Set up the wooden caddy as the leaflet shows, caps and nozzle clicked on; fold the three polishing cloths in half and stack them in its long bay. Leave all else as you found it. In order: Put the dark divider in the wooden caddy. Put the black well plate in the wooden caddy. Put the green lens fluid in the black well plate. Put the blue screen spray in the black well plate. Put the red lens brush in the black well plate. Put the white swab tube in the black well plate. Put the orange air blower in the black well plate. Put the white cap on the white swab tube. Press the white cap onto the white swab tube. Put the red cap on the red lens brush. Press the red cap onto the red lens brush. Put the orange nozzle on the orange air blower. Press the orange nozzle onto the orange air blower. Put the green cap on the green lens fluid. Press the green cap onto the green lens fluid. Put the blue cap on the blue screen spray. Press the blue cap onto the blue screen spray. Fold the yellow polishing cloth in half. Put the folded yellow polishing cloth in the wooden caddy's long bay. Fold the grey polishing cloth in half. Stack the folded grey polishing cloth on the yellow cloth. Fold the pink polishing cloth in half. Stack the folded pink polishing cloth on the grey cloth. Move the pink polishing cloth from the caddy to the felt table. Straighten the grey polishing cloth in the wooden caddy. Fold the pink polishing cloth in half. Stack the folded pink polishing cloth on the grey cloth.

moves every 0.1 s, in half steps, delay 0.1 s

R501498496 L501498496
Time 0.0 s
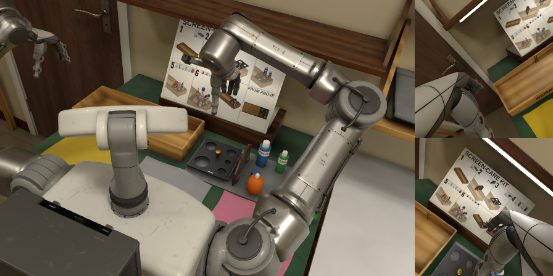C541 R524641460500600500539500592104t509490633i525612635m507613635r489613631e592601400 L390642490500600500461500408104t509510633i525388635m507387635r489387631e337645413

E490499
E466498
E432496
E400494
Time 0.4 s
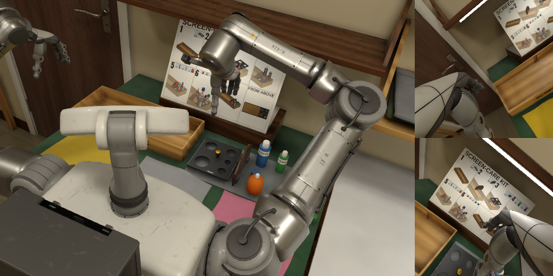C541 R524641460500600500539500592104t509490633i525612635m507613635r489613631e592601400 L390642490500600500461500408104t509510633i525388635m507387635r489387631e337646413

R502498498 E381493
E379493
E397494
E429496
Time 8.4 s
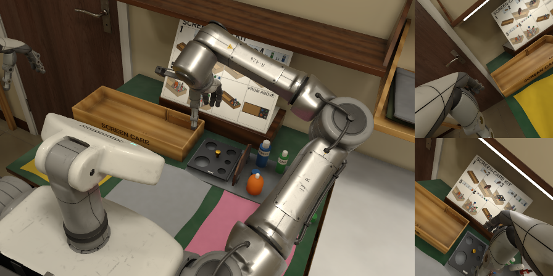C541 R506640437500600500539500592104t509490633i525612635m507613635r489613631e575601377 L373642467500600500461500408104t509510633i525388635m507387635r489387631e320646390

B463510501
B478506501
hold
hold
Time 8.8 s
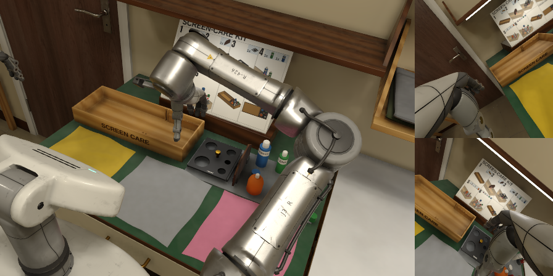C541 R499640429500600500539500592104t509490633i525612635m507613635r489613631e569601369 L366642458500600500461500408104t509510633i525388635m507387635r489387631e313645381

L505498502
hold
hold
hold
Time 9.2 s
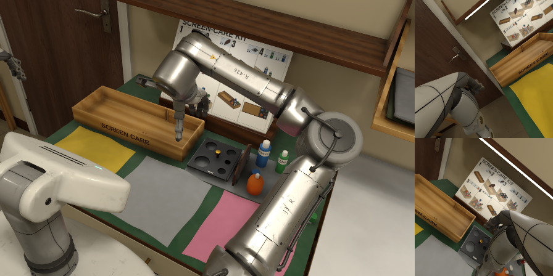C541 R500641429500600500539500592104t509490633i525612635m507613635r489613631e569601369 L366642459500600500461500408104t509510633i525388635m507387635r489387631e313645382

hold
hold
hold
hold
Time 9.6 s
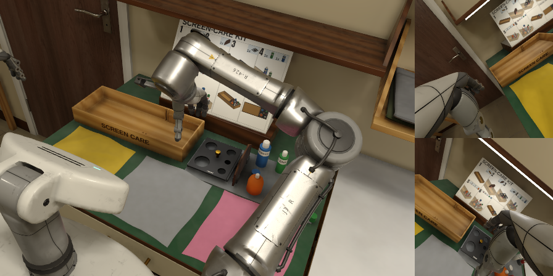C541 R500641429500600500539500592104t509490633i525612635m507613635r489613631e569601369 L366642459500600500461500408104t509510633i525388635m507387635r489387631e313645382

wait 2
Lr499517501
Lr499546491
Li501500500r500566460
Lr501549443
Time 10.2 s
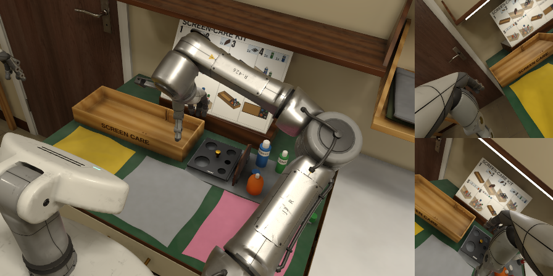C541 R500641429500600500539500592104t509490633i525612635m507613635r489613631e569601369 L366642459500600500461500408104t509510633i525388635m507387635r488421628e313645382

Lr502521452
hold
hold
hold
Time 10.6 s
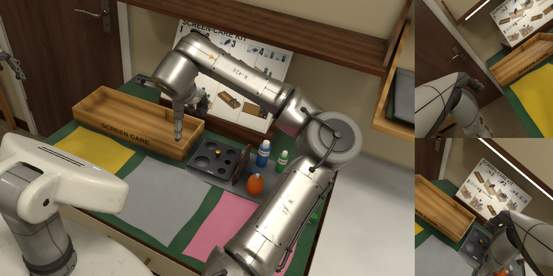C541 R500641429500600500539500592104t509490633i525612635m507613635r489613631e569601369 L366642459500600500461500408104t509510633i526388635m507387635r490457572e313645382

hold
Rr499483501
Rr499454491
Ri501500500r500434460
Rr501451443
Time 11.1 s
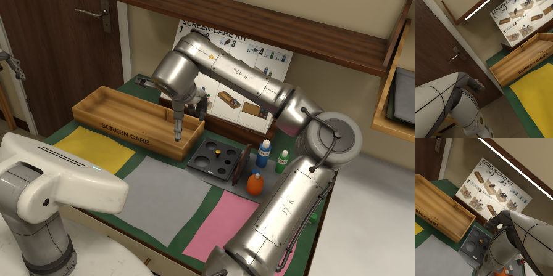C541 R500641429500600500539500592104t509490633i525612635m507613635r488579628e569601369 L366642459500600500461500408104t509510633i526388635m507387635r490457572e313645382

Rr502479453
Rr501498478
Rr501501493
hold
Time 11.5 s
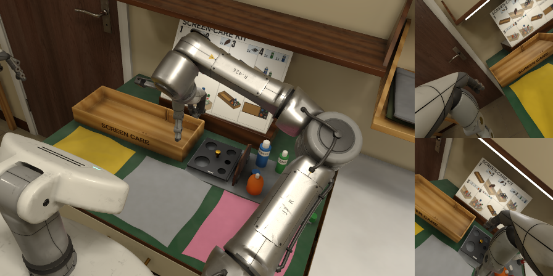C541 R500641429500600500539500592104t509490633i526612635m507613635r489543572e569601369 L366642459500600500461500408104t509510633i526388635m507387635r490457572e313645382

Rr500500499 Le504504509
Le505518515
Le510526522
R505500496t501504501i500497501m500498500 L505498498t501496501i500503501m500502500e509522520
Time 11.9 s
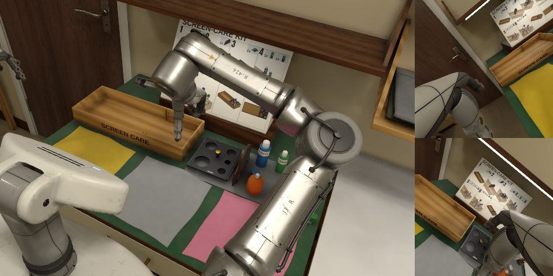C541 R500641429500600500539500592104t509490633i526612635m507613635r489544571e569601369 L366642459500600500461500408104t509510633i526388635m507387635r490457572e314647383

R516502491t501508501i500494501m500494500 L519500498500506500500t501492501i500507501m500506500
R528502485500502500500t502510500i500491500m500491500 L538500496503512501500t502490500i500510500m500509500
R538502478t502510500i500490500m500489500 L554500497503516501500t502490500i500510500m500511500
R547504474500502500500t502510500i500491499m500489500 L565502497504518500500t502490500i500509499m500511500
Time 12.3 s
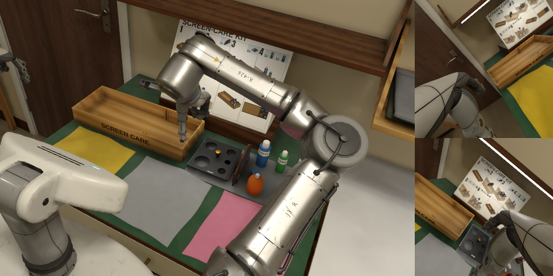C541 R505641427500600500539500592086t510501634i526602636m506603635r489543571e573602366 L373642459500600501455500411085t510499634i526399636m506397635r490457572e315648387

R554506473500504500500t502510500i500491500m500489500 L572502498504520500500t502490500i500509500m500511500
R556508472500504500500t502510500i500490500m500490500 L576502498504522500500t502490500i500510500m500511500
R555508471500504500500t502511500i500490500m500489500 L578502497504524498500t502489500i500510500m500511500
R557508470t502510500i500489500m500489500 L578504497505524498500t502490500i500511500m500511500
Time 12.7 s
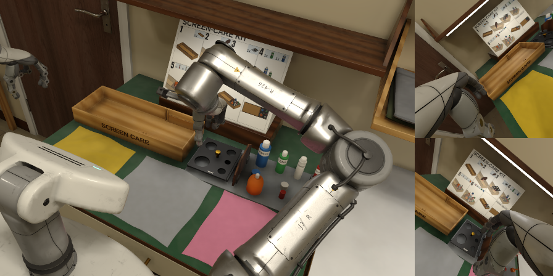C541 R516643422500600500542500591060t512513634i526590636m506590635r489543571e582604357 L389643459499600503441502419059t512487634i526411636m506411635r490457572e317641390

R557506470500502500500t500509499i500496499m500495499r500500499 L579504499505524498500t502490500i500511500m500511500
R557506472500504500500t500498500i500499500m500499500r500500501 L579504499504524498500t501491500i500511500m500511500
R556506472t500498500i500498500m500498500r500500501 L578502497504524500500t501493500i500505500m500505500
R555506471500504500500t500505500i500496500m500497500r500500501 L574502499505522498500t500498500i500504500m500504500e519444513
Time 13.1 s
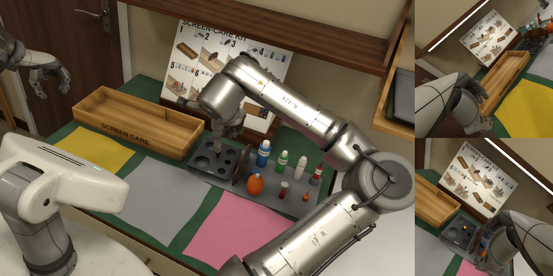C541 R528645416500600500544500590051t513517634i526585635m506584635r489543572e590606347 L405645460499600506428504431035t514475634i526424636m506424635r490457571e320627391

R555506471t503530493i499485497m500486496r500500497 L572502500505522498500t500501500i500501500m501500500e523506546
R556508472498504501500t500500501i500499500m500499500r500500499 L575504501505524498500t500492498i499507498m500506498r500499499
R556508474t499493501 L580506501504524498500t500499500i500501500m500501500r500499500
R557508472499504498500 L581506498504524498500t500496500i500502500m500502500
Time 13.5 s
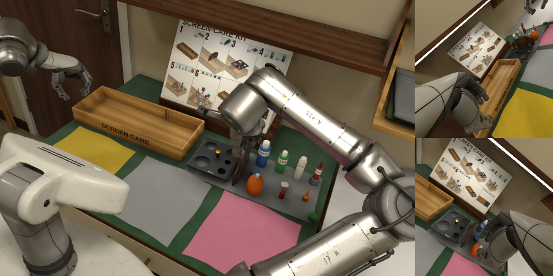C541 R539647411499600500546500589038t514525634i526579635m506579635r489543571e596609335 L420646460502600509418506443027t515471633i525428635m507427634r490456571e327632404

R557506470r500500501 L579502495506524499500t501488497i500505499m500506498r500500498
R557506470500504500500 L576502494506522499500t500501500i500499500m500499500r500501500
R557508470t500499500 L576504494504522500500m500497501
R557508470500504500500 L577506496504524500500i500495501r500500501
